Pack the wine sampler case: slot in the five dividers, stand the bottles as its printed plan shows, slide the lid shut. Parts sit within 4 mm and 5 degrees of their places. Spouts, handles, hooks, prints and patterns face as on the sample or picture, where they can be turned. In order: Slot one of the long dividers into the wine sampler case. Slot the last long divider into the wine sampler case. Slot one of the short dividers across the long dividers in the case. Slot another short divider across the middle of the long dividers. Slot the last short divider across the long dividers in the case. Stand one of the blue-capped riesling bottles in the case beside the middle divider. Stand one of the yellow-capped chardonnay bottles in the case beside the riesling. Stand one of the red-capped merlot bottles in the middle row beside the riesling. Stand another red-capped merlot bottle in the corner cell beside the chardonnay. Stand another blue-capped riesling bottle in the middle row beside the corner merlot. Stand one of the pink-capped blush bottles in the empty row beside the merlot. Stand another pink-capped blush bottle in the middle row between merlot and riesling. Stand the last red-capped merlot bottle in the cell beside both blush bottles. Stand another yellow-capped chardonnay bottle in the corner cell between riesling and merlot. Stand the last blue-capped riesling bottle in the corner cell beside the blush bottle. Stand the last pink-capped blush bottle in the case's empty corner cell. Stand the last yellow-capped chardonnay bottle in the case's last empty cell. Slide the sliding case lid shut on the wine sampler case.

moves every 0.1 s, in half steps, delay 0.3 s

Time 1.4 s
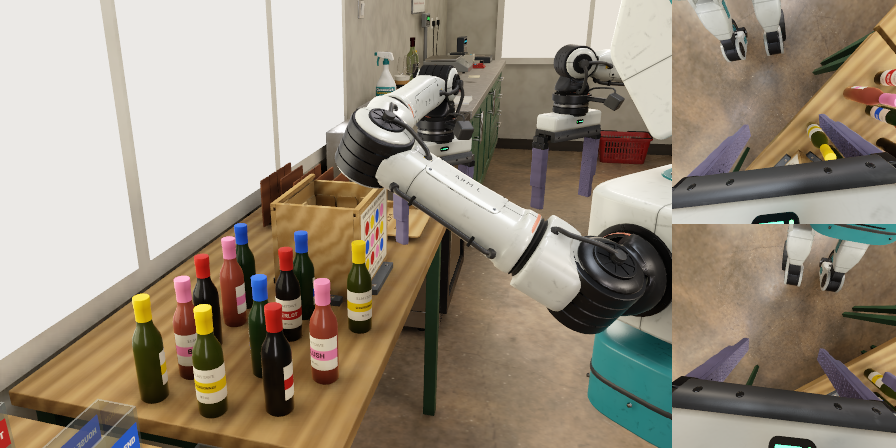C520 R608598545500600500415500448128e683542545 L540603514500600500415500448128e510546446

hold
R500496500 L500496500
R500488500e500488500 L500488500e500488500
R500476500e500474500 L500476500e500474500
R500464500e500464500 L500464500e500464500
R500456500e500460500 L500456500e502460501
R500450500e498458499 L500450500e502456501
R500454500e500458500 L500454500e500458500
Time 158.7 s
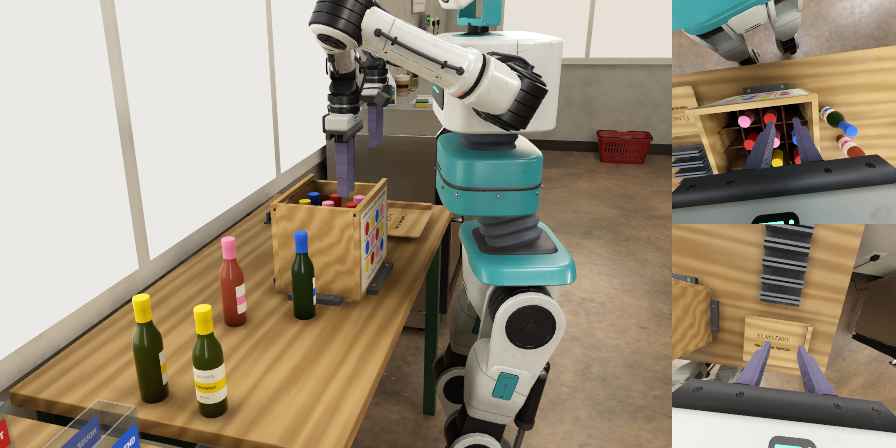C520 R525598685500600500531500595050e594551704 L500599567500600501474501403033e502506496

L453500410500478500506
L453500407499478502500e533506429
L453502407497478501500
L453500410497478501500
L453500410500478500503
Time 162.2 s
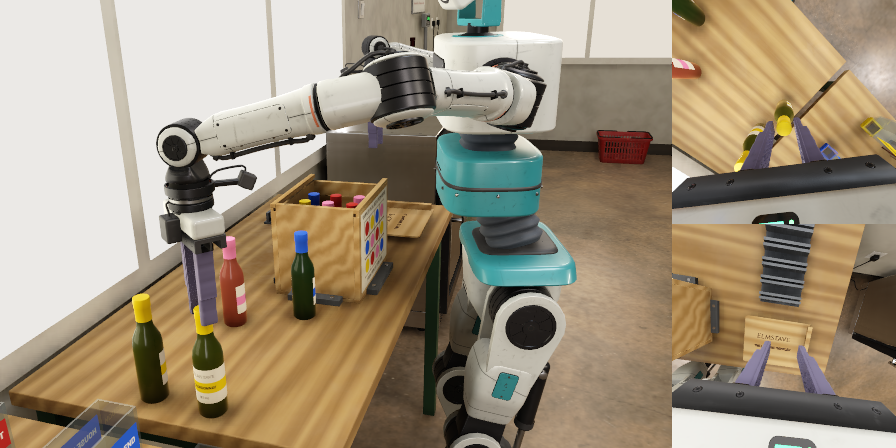C520 R525598685500600500531500595050e594552704 L446614461500600500553500415036e519529452

hold
hold
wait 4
L500484500
L501466503
L505442512502504501500
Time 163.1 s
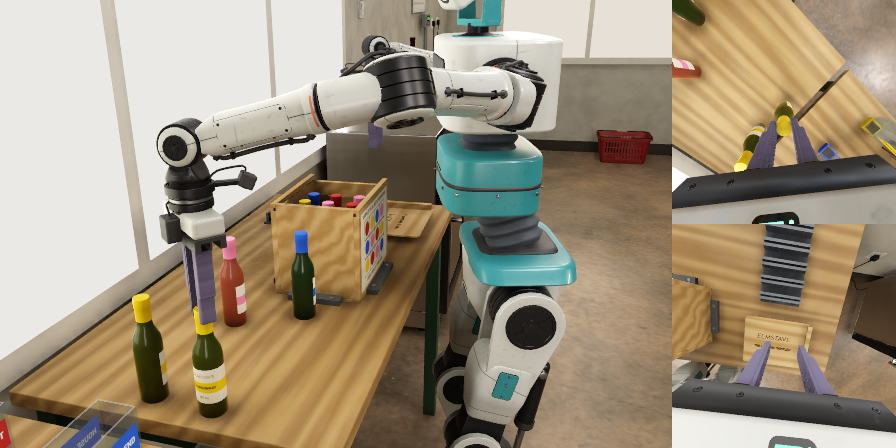C520 R525598685500600500530500595050e594552704 L446614461500600500553500415026e519529452

L514424527502508501500
L528426551500514500500
L537436571500518500500
L541442580500520500500e519468495
L544446582500522500500e514468499
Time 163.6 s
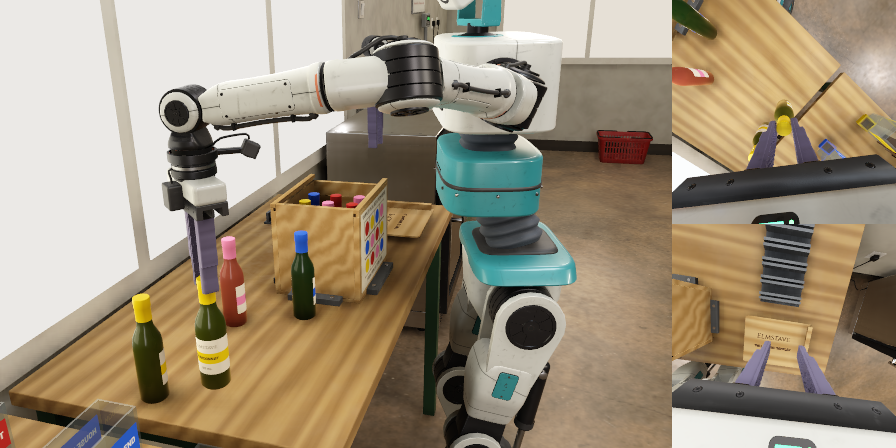C520 R525598685500600500531500595050e594552704 L449599467500600500548500412026e522523450

L546448583501522498500e507474504
L544446582503522499500e502476508
L543446581501522498500e500472512
L543446584500520500500e497470517
L543446584500520500500e495468520
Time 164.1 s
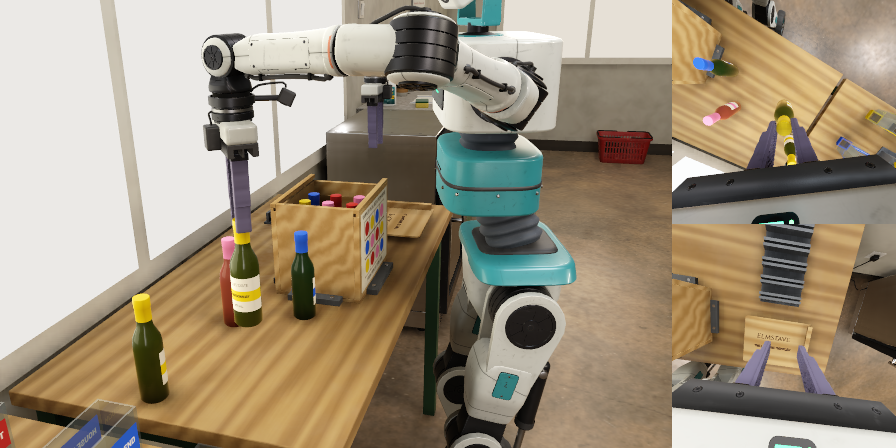C520 R525598685500600500530500595050e594551704 L461584489500600500529500404026e526516450

L543446581501522498500e492468525
L543446581503522499500e490466529
L544446582502522501500e491466532
L544446582500522500500e489464538
L544450582500520500500e486464543
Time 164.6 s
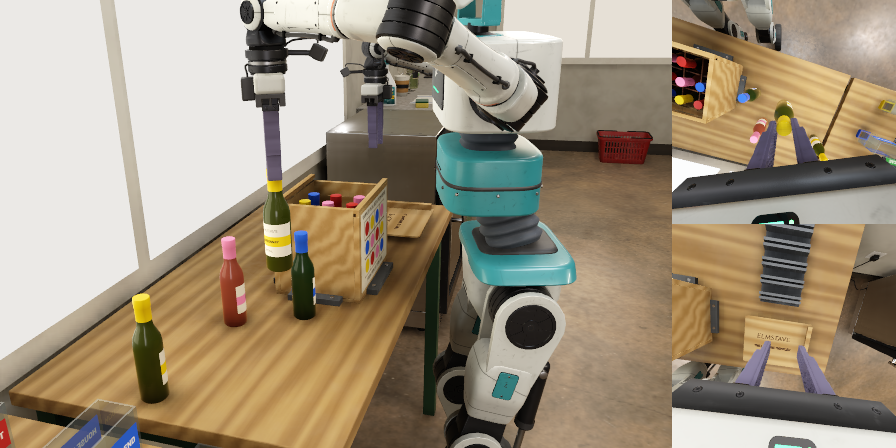C520 R525598685500600500531500595050e594551704 L473569512500600500509500400026e524507457

L543456584500520500500e487464546
L546464587500522500500e486466552
L548472591500522500500e485468556
L548480591502522501500e486470559
L548490591503520499500e486476564
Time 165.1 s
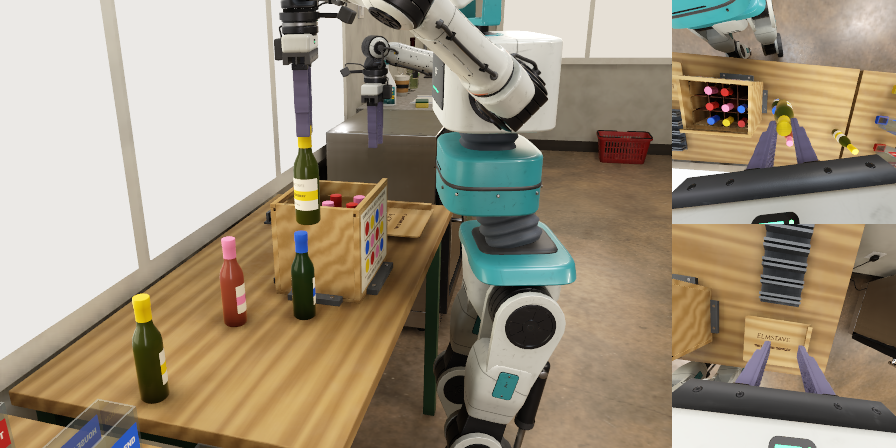C520 R525598685500600500530500595050e594551704 L486557536500600499488499401026e520497470

L548496589501518498500e486478566
L541500576500512500500
L530504559502506501500
L517512533
L508520514
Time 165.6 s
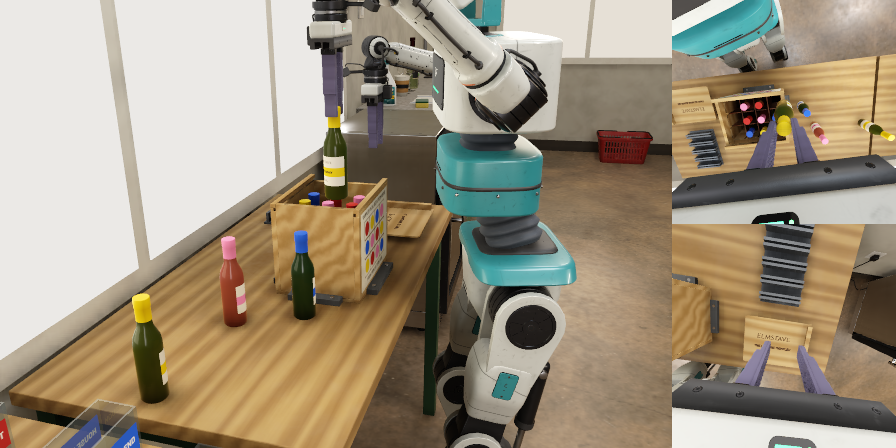C520 R525598685500600500531500595050e594551704 L499555560500600499471499404026e516490487

L502518504
L500510500
hold
hold
hold
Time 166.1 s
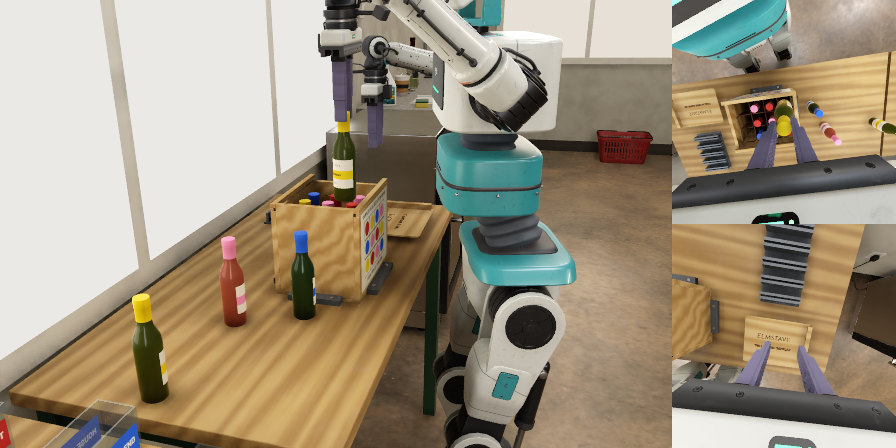C520 R525598685500600500530500595050e594551704 L501559565500600500470500405026e514490491

L498512499
L499526497
L499544497e493510500
L499556497e489512503
L501556498e486516504
L500548500e485516505
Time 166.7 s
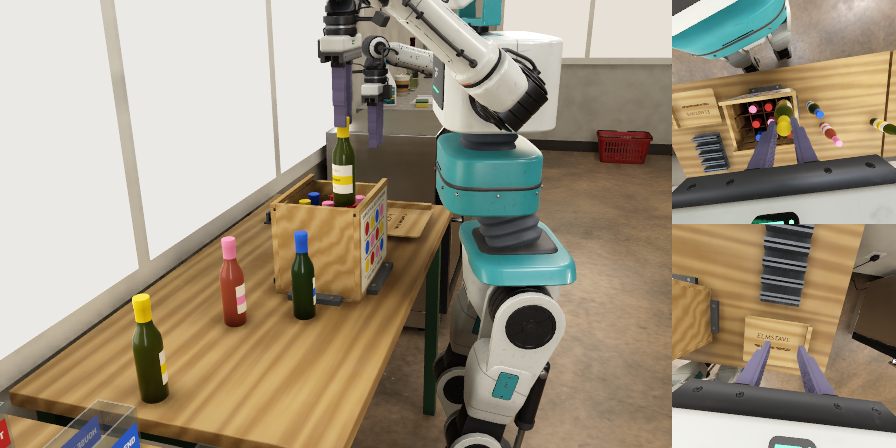C520 R525598685500600500531500595050e594552704 L501563565500600500470500405026e513492490

L502544501e487514506
L502544501e489514507
L500554500e485518510
L500564500e482522510
L500572500e480526514
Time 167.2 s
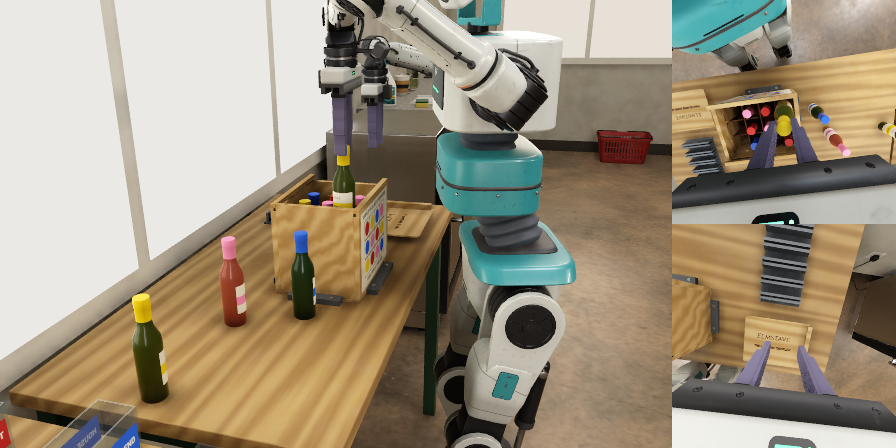C520 R525598685500600500530500595050e594551704 L501578565500600500470500405026e509496491

L501574498e479530516
L501574498e480530518
L500570500e482530519
L502554501e485526517
L500538500e489518510
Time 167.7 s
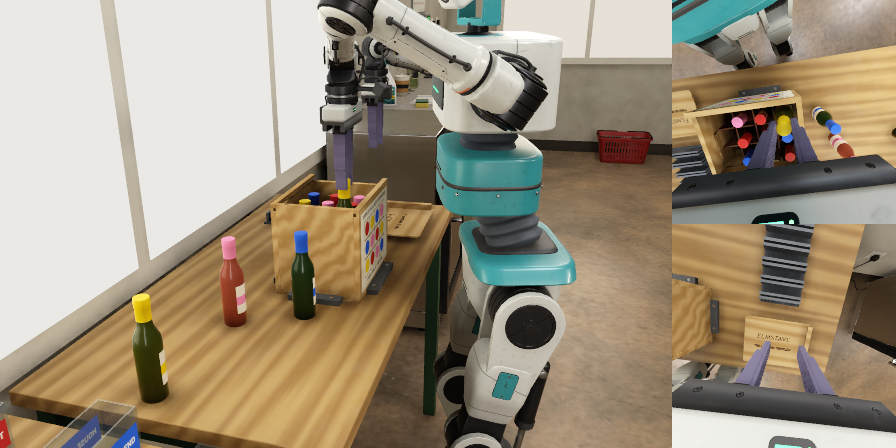C520 R525598685500600500531500595050e594551704 L501598565500600500470500405026e503504495

L500528500
L500520500
L501510498498500499500
hold
hold
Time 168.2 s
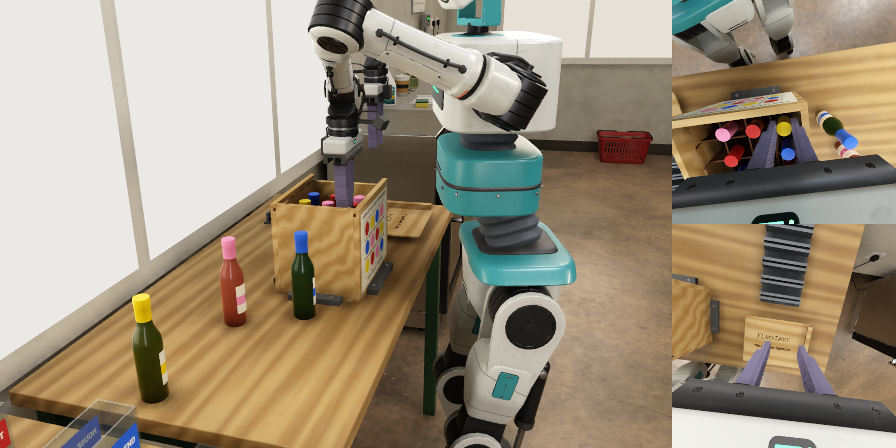C520 R525598685500600500530500595050e594551704 L501611565500600500470500405026e500509498

L501502498500500500510
L501502498500500500507
hold
hold
hold
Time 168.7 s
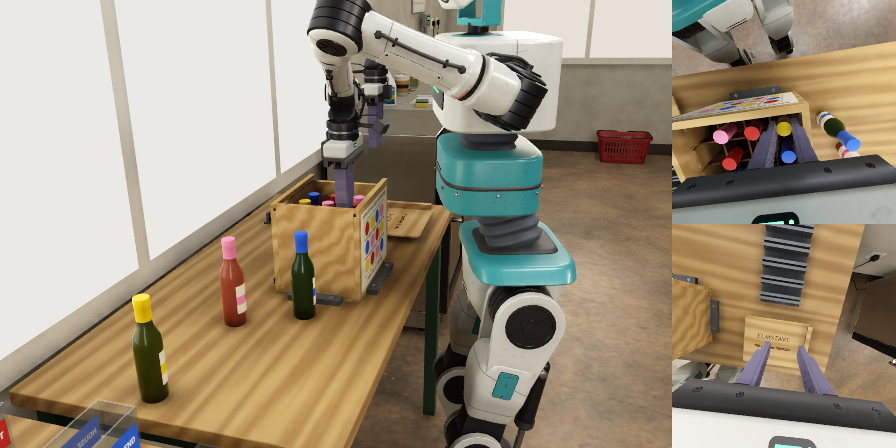C520 R525598685500600500530500595050e594551704 L501612565499600500470500405026e500509498

L499500502
L499498502
L500488500
L500474500
L500456500
L500444500
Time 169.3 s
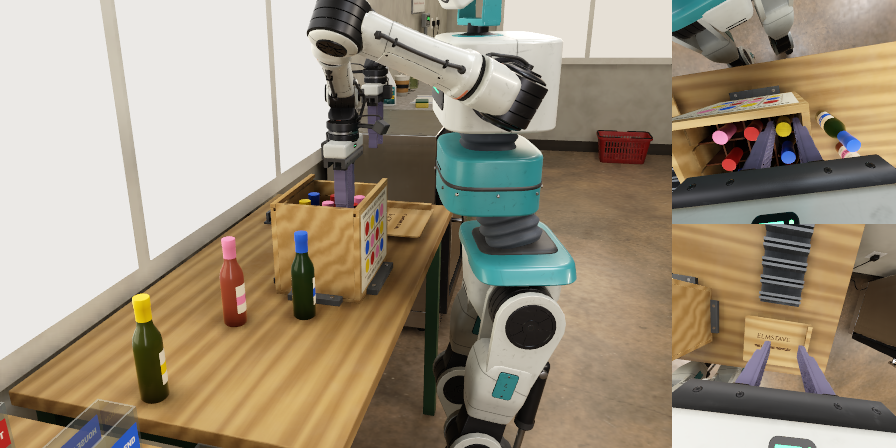C520 R525598685500600500531500595050e594551704 L501612565500600500470500405033e500509498

L500452500
L500466500
L500484500e507488500
hold
hold
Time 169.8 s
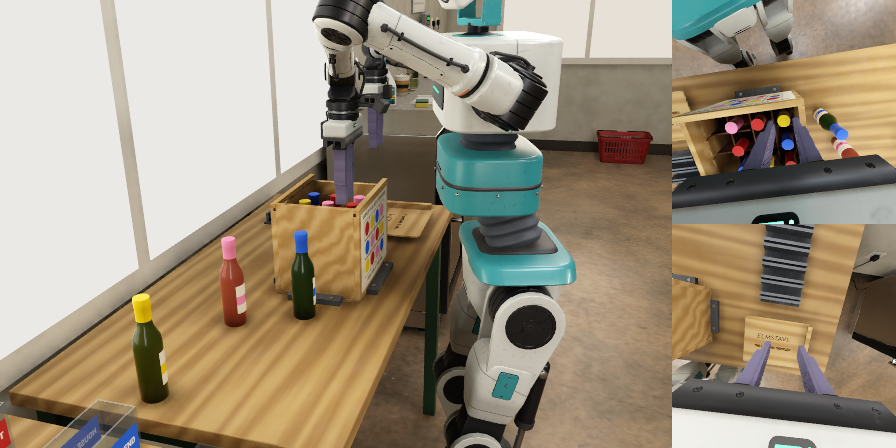C520 R525598685500600500531500595050e594551704 L501600565500600500470500405033e503504495

B500500499
B501500490
B502500475
B503500458
R503502502 B504500446
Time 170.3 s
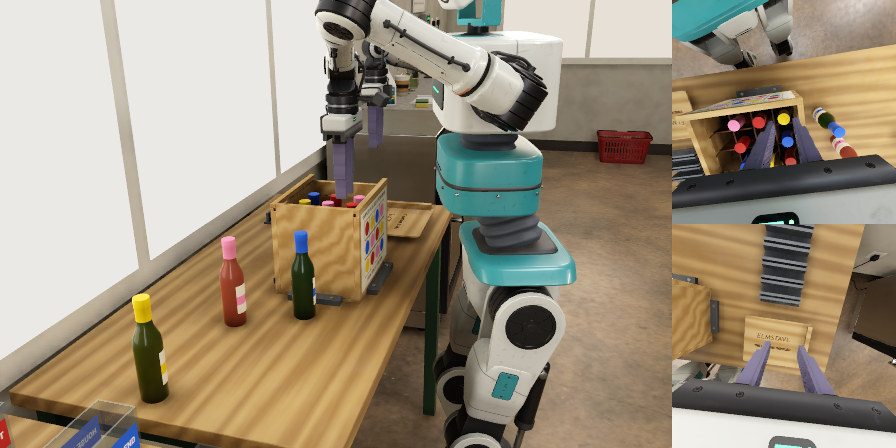C520 R525598685500600500531500595050e596552704 L501599565500600500469500405033e503503496

B505500439
B505500438
L499500502 B505499443
B504499455
B503500470
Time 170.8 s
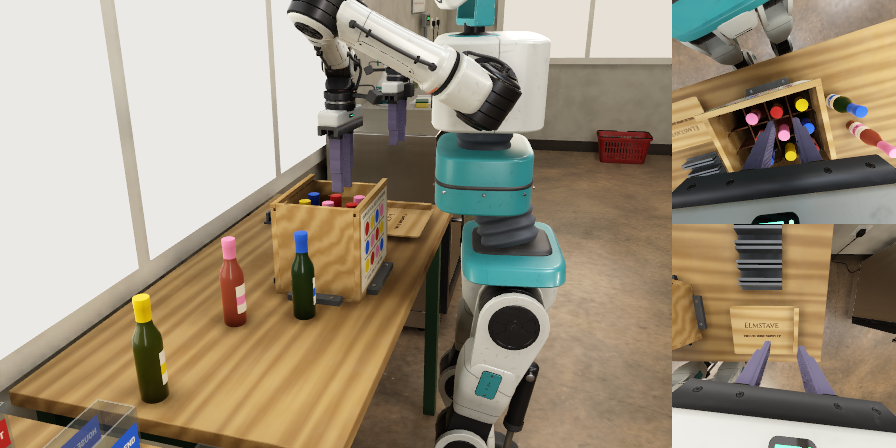C520 R546598694500600500548500588050e621552699 L500599581500600500452500412033e488503515

R498498499 B501501487
R497498498 L500500496
hold
hold
hold
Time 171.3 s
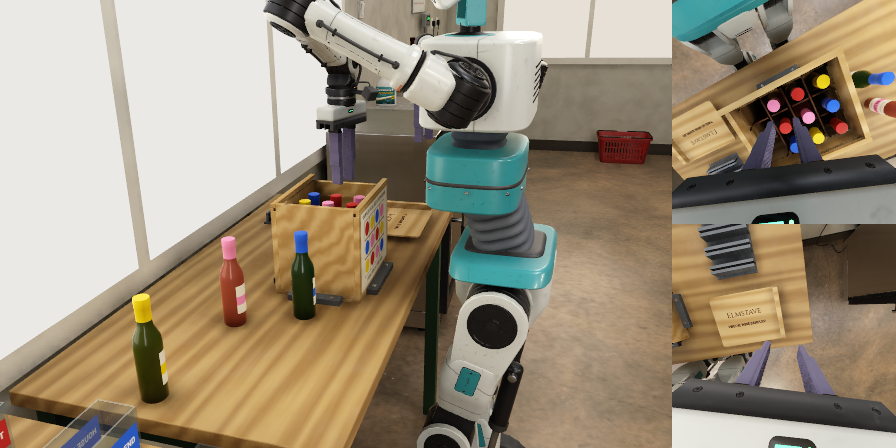C520 R560598699500600500559500581050e633552695 L500599592500600500441500419033e482503525

hold
hold
L495500485500498500500
L486500469500496500504
L475500444500490500500
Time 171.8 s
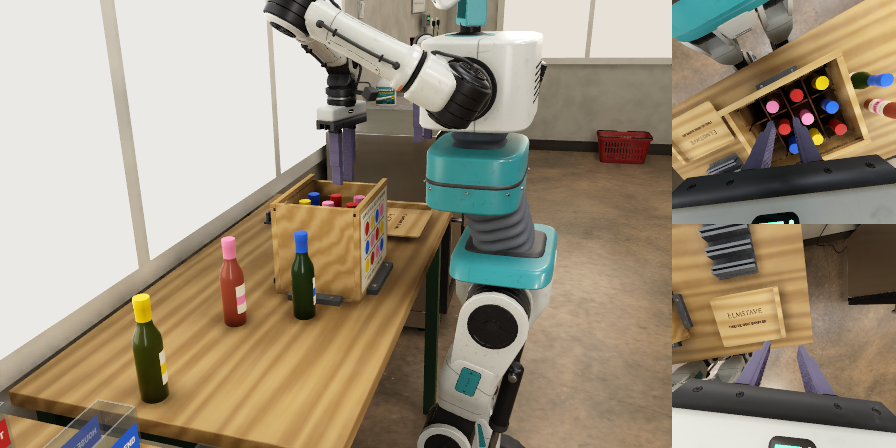C520 R560598698500600500558500581050e632552695 L501599592500600500442500419033e482503524

L465502421500486500508
L461502409500482500500e508504400
L457502403498480499512e515506395
L457500403498480499500e521514394
L457502403498480499504e528522393
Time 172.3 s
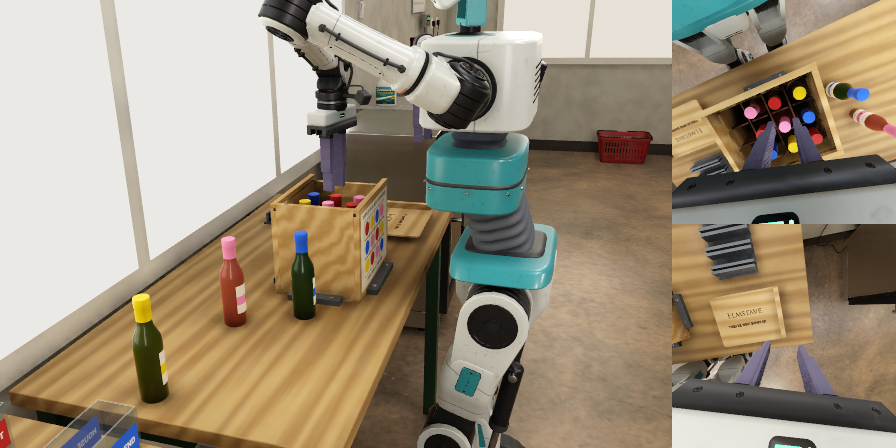C520 R560598698500600500558500581050e632552695 L493599575500600501451501413041e482504505

L456506402497480501500e530542394
L458510406497482501500e531556400
L467520422497490501500e527554423
L475528444e519550448
L485526470e506532478
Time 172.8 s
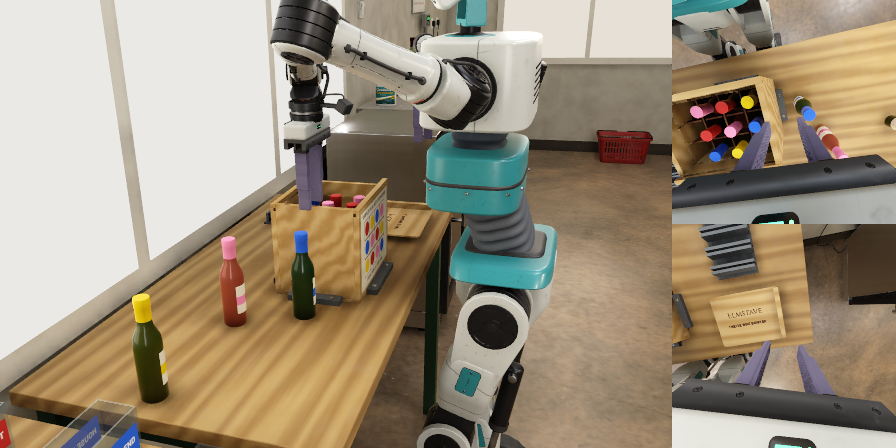C520 R560598698500600500558500581050e632552695 L481600548501600501468501405049e490514475

L493518491e499514495
L498508499499498502500e497504501
hold
hold
hold
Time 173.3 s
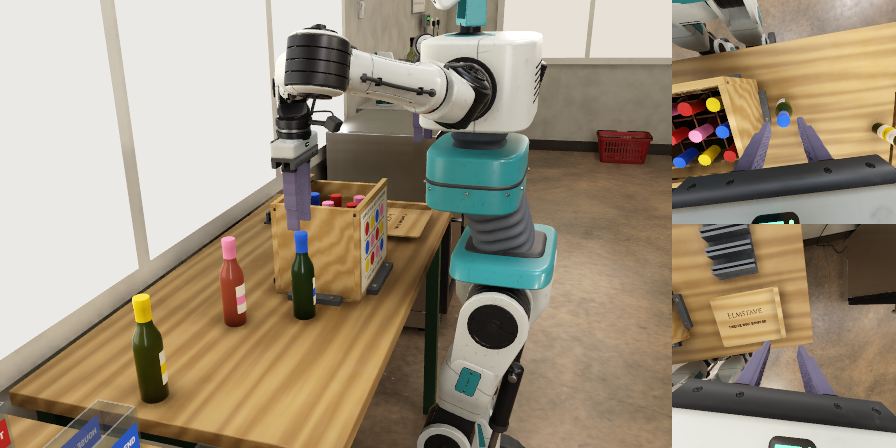C520 R560598699500600500558500581050e632552695 L478606540500600500470500405049e492522468

L502506501500500500497
L503516502
L503526499
L503532499500500500490
L500528500
L499520502
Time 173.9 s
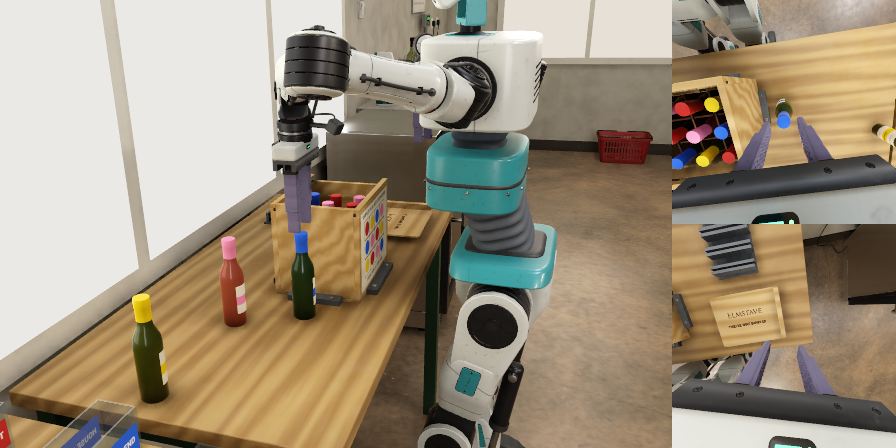C520 R560598698500600500558500581050e632551695 L479608540500600500470500405046e491523468

L500510500
hold
hold
L500500500500500500464
hold
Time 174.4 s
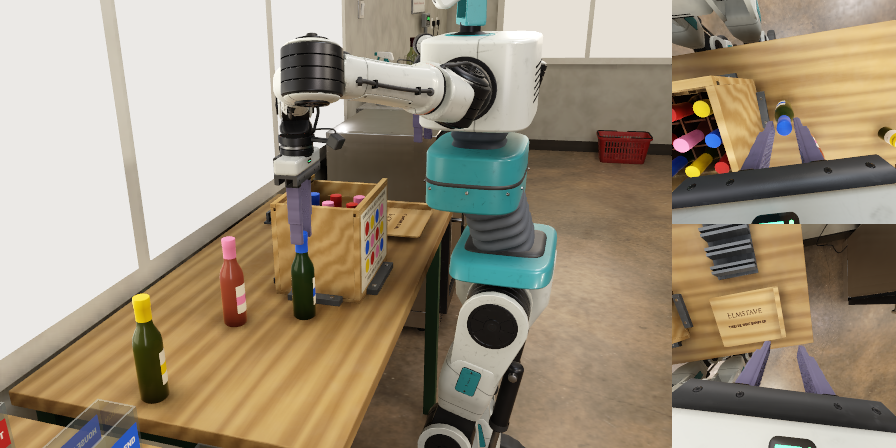C520 R560598698500600500558500581050e632551695 L479614540500600500470500405036e490524469

hold
hold
hold
hold
hold
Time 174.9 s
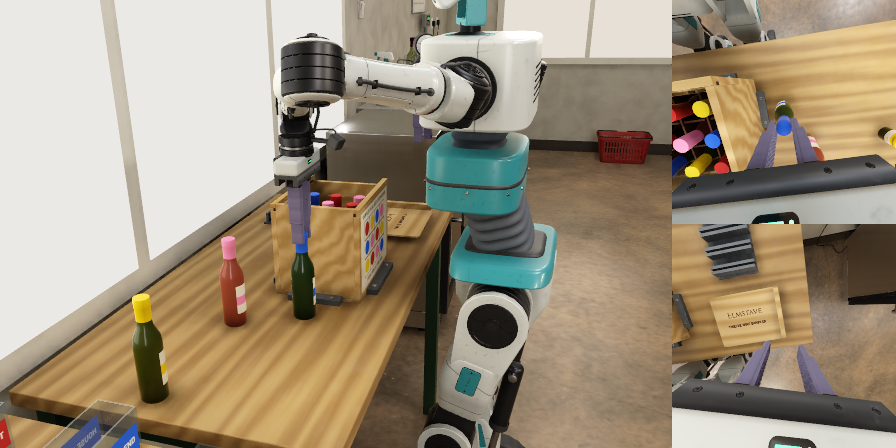C520 R560598698500600500558500581050e632551695 L479614540500600500470500405026e490524469

hold
L500486500
L500468500
L499440502
L499416502
L500402500
L500398500
L500396500
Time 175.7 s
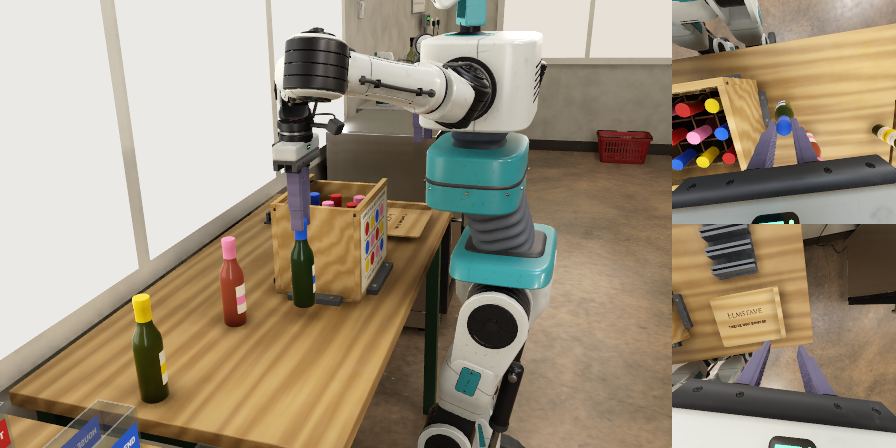C520 R560598698500600500558500581050e632551695 L479601540500600500470500405026e493521467

L501396503e513462505
L504398509e511458509
L509400517e507456520
L519410535e500450535
L529424554e495444548
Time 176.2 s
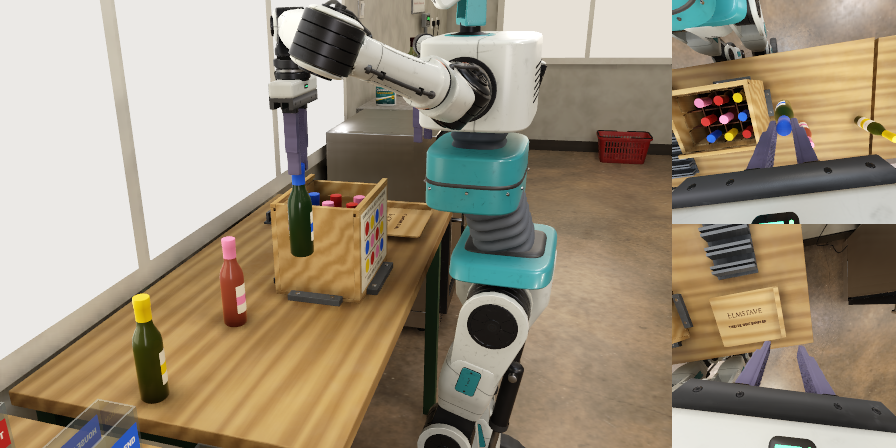C520 R560598698500600500558500581050e632552695 L479573541500600500470500405026e496512468

L538446573e491444562
L545468585e491446571
L548484589e489454577
L548492591e492460581
L548498591e496464586
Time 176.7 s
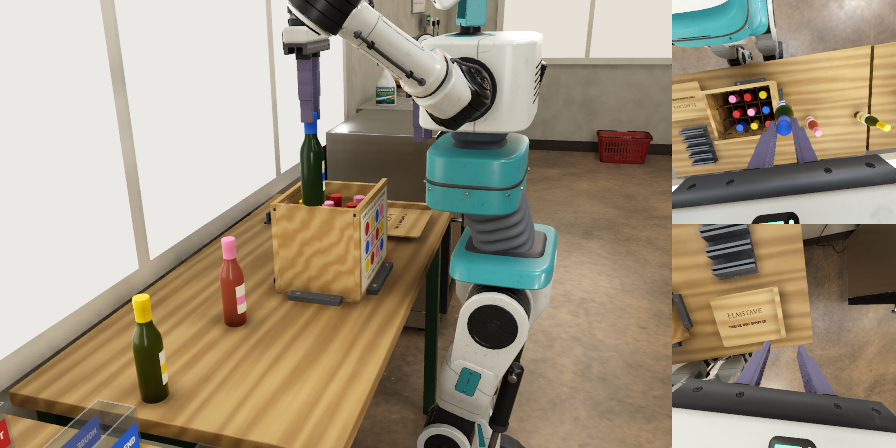C520 R560598698500600500558500581050e632552695 L488555557500600499470499405026e495497483

L550498592e499466588
L550500592e504470588
L548500591e510476589
L547500590e514482590
L546498587e518486587
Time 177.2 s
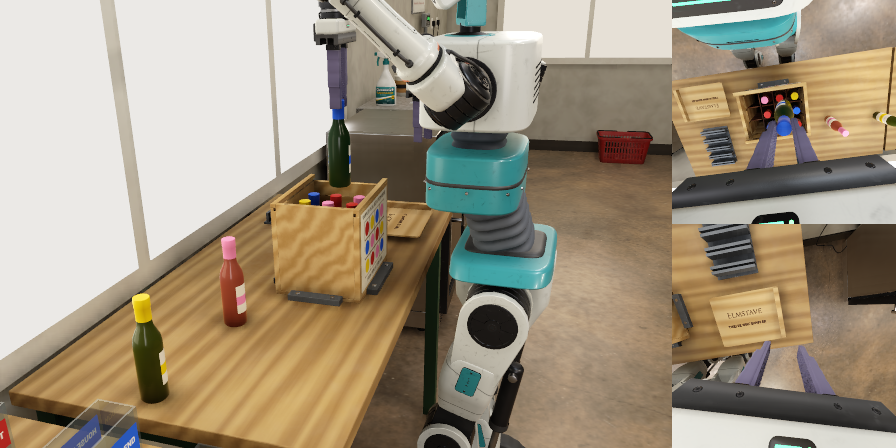C520 R560598698500600500558500581050e632551695 L502554582500600499470499405026e494487508

L539500572e517492570
L530506552e513496552
L517514531e506502529
L506520513e499504513
L501516503e496504502
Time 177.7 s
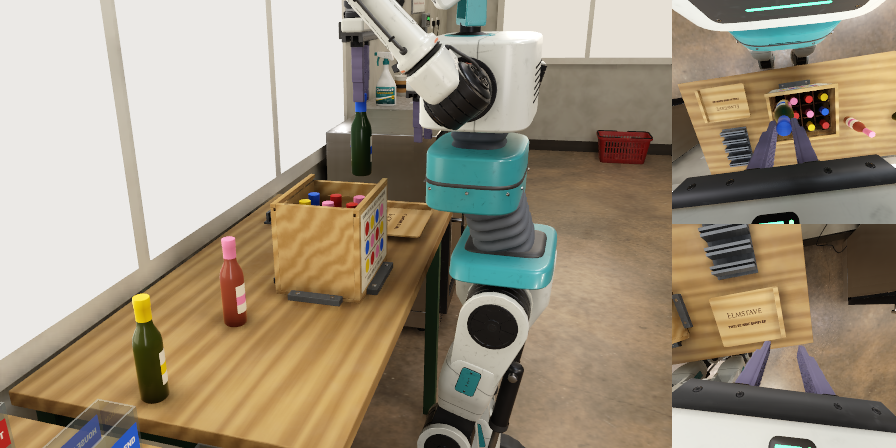C520 R560598699500600500558500581050e632551695 L513555604500600499470499405026e498483530

L498510499e496502500
Le498502499
hold
hold
hold
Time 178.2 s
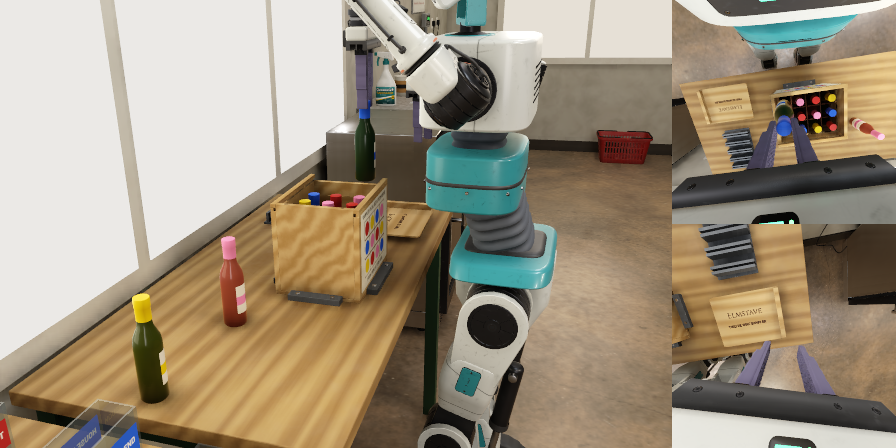C520 R560598698500600500558500581050e632552695 L514559605500600500470500405026e498484532

L500510500
L503526499
L503544499
L501556498e489512507
L500556500e489512510
L500548500e491512511
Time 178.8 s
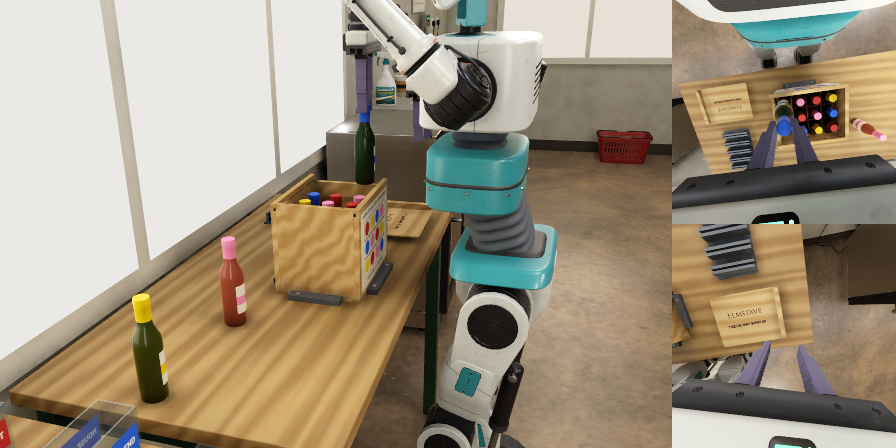C520 R560598698500600500558500581050e632552695 L514563605500600500470500405026e496486533

L500544500e492512509
L501544498e493512512
L500554500e491516515
L500564500e489520519
L501572498e490522522
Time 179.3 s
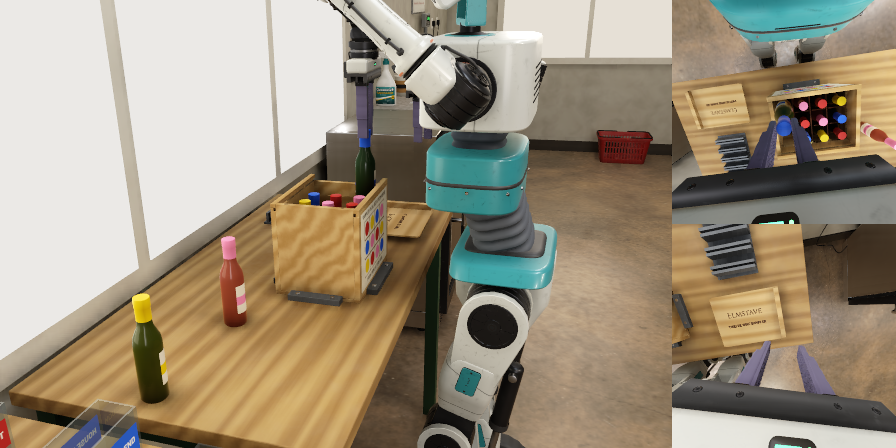C520 R560598698500600500558500581050e632552695 L514578605500600500470500405026e494490536

L500574500e489524526
L500574500e491528527
L500570500e493526528
L501554498e494522522
L500538500e497516517
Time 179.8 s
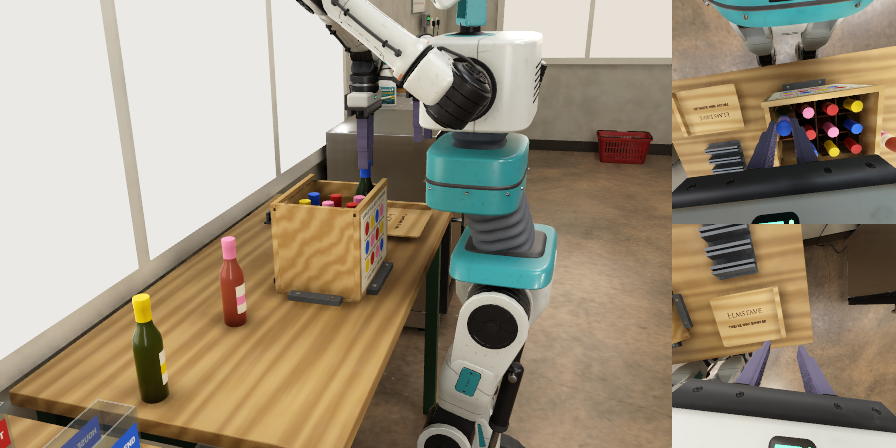C520 R560598698500600500558500581050e632552695 L514598605500600500470500405026e491497543

L500528500e497512512
L500520500e499508509
L500510500e500504504
hold
hold
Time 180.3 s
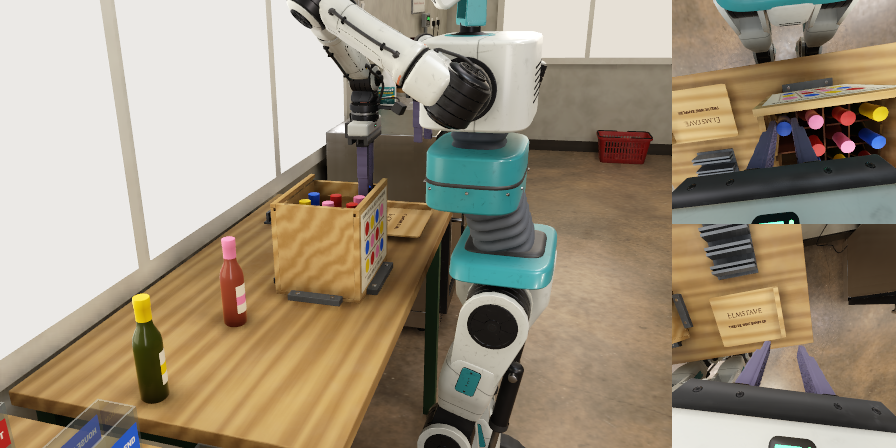C520 R560598698500600500558500581050e632551695 L514611605500600500470500405026e490501548

hold
L500500500500500500510
L500500500500500500507
hold
hold
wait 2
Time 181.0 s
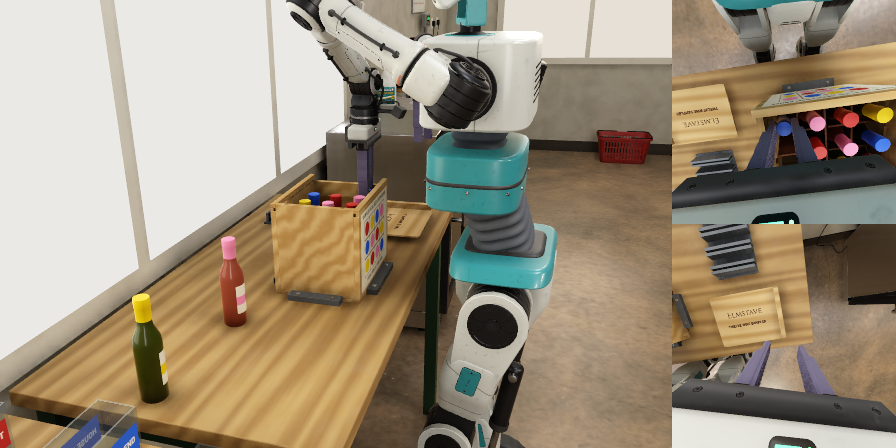C520 R560598698500600500558500581050e632551695 L514612605500600500470500405032e490501548

L501494498
L501480498
L496460495
L487442490
L472446472500500500503
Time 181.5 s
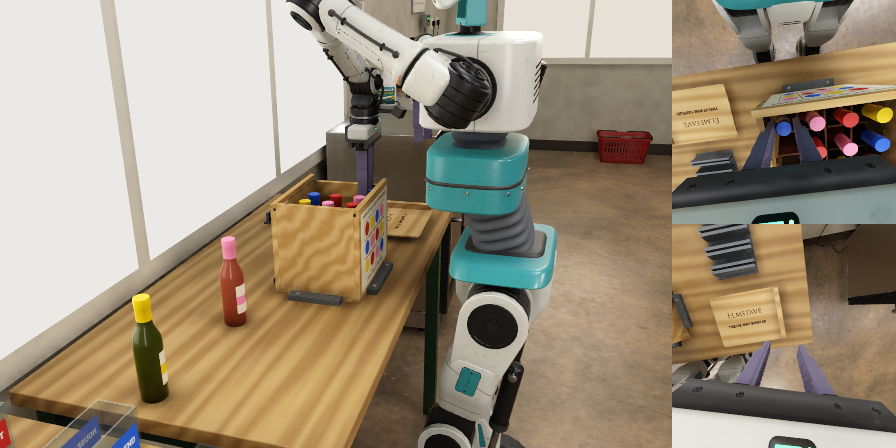C520 R560598698500600500558500581050e632551695 L514611605500600500470500405033e490501547

L452466451e486484429
L435484436500500500504e482494420
L428496429e481504414
L427500427498500499506e484510414
L427500427e487514416
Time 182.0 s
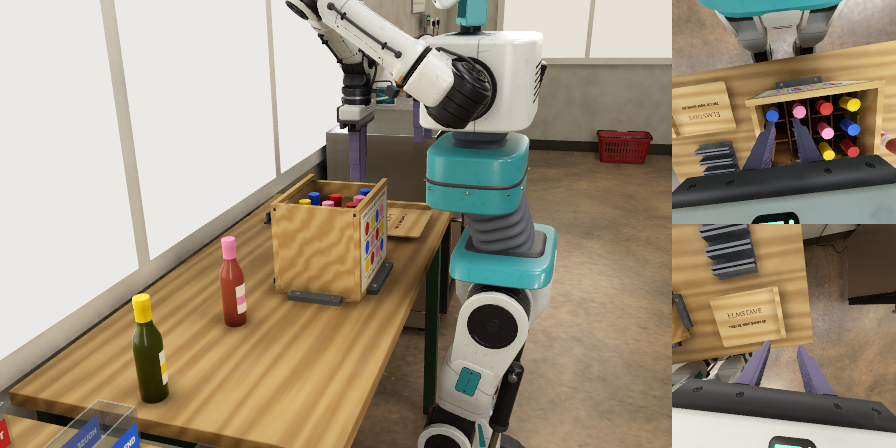C520 R560598698500600500558500581050e632552695 L506599597500600501470500405033e487496530

L424500427e492516416
L424502427e497516419
L424502427499500502504e500522421
L426502428e497540419
L427502427e499546423
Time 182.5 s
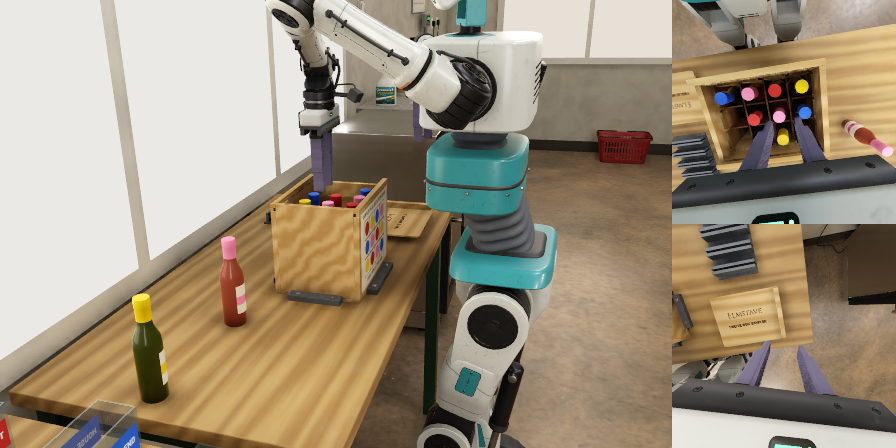C520 R560598698500600500558500581050e632552695 L485599576501600500470501405039e484500505

L425502426e503548428
L425500426499500502505e509542438
L427502427e512532449
L426504428e510534455
L426506428e508536463
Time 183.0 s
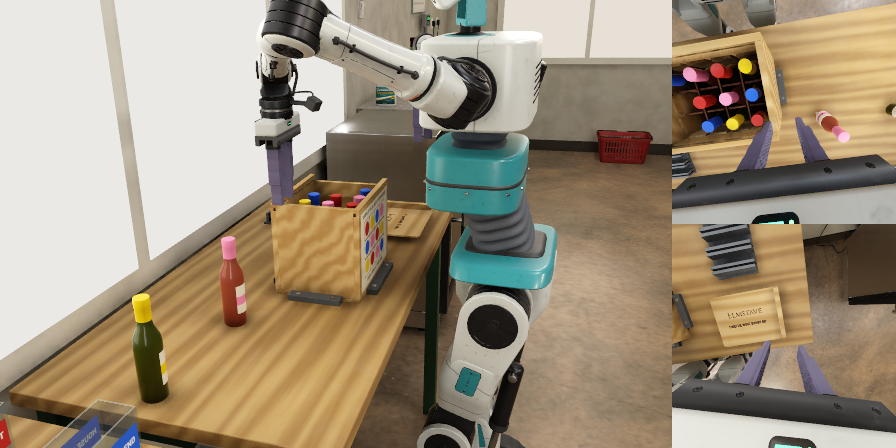C520 R560598698500600500558500581050e632552695 L464599556501600501470501405048e485512484

L435514436
L453524454
L471528474
L487522490
L497512498
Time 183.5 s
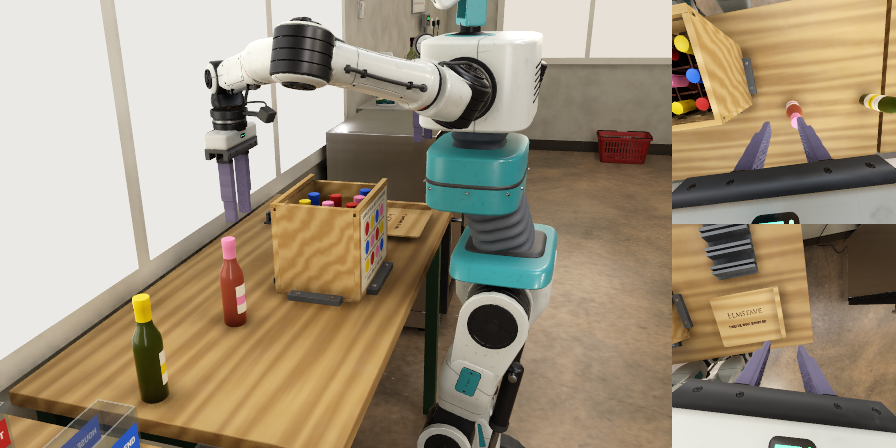C520 R560598698500600500558500581050e632552695 L446602537501600501469501405048e487521475

hold
hold
L500508500500500500497
L501516498500500500491
L501526498
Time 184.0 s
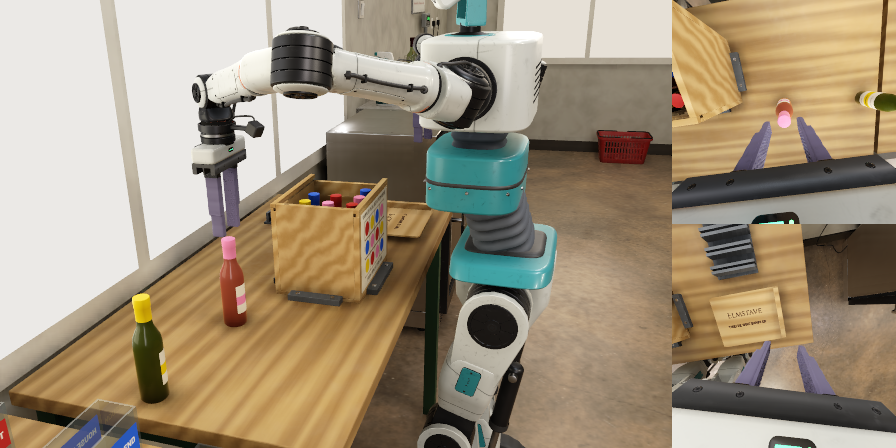C520 R560598698500600500558500581050e632552695 L443606534500600500469500405048e486522475

L501532498500500500497
L501528498
L500520500
hold
L500502500
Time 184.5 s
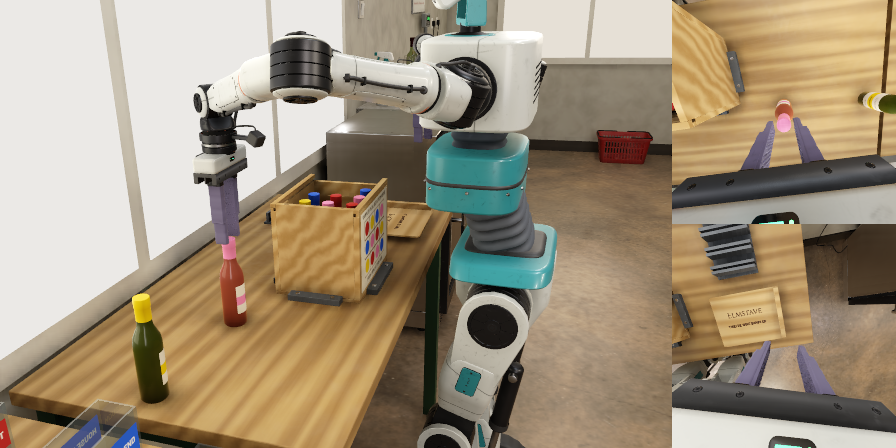C520 R560598698500600500558500581050e632552695 L443612534500600500469500405036e486525475

L500500500500500500464
hold
hold
hold
hold
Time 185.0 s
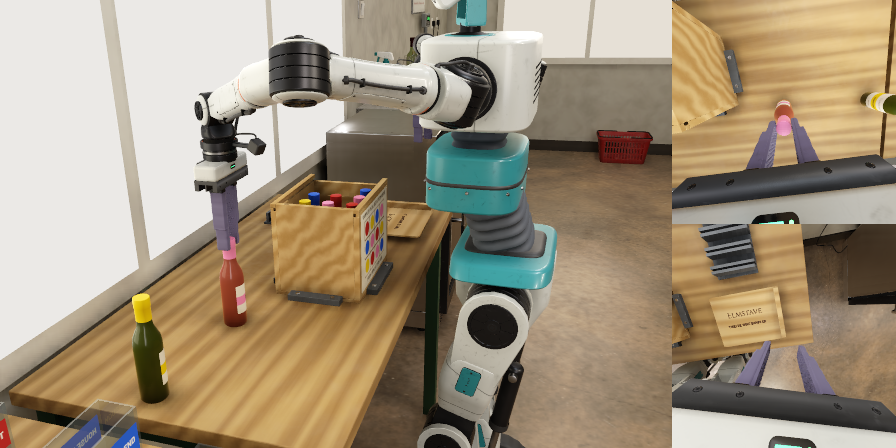C520 R560598698500600500558500581050e632552695 L443614534500600500469500405026e485525475

hold
L500486500
L502466501
L503436506
L505412512
L510400522
L517398531
L521400536
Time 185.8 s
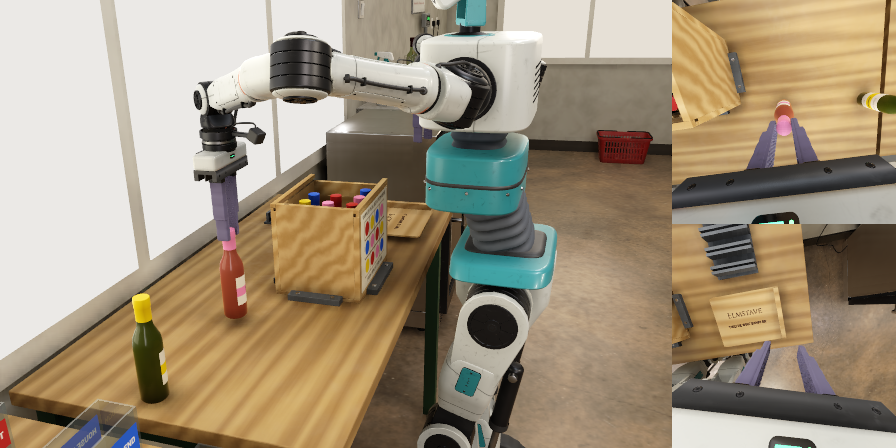C520 R560598698500600500558500581050e632552695 L444604535500600500469500405026e487521475

L520400537e505454524
L520400537e505452526
L521402540e503458530
L527412549e503456539
L533422562
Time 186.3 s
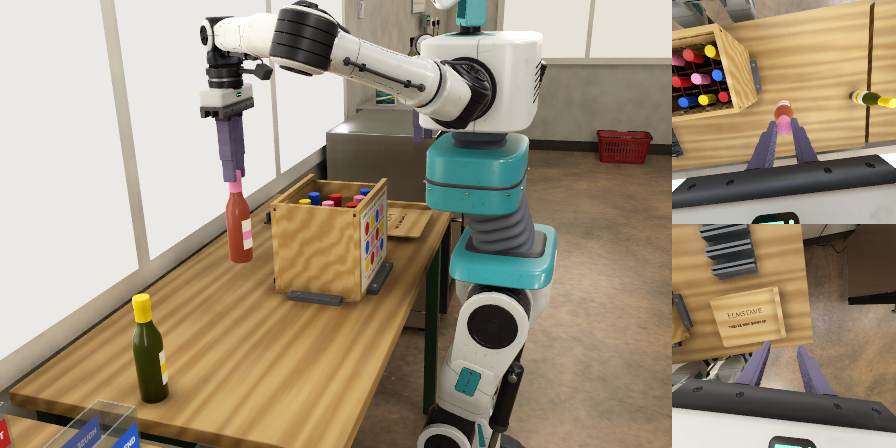C520 R560598698500600500558500581050e632551695 L448576543500600500469500405026e488510480

L541440576
L548462584
L549482590e497470563
L552494593e499472569
L552498593e499478572
